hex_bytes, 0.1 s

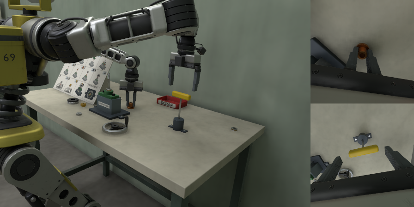R 120 201 913, 0 100 0, 75 0 -67, 104. L -100 365 1145, 0 100 0, 100 0 -3, 21. Base. Camera 388, 2 30 95, 100 -6 0

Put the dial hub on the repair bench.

7E480C86E80C81D7F20DF800800805800800800A84800800800
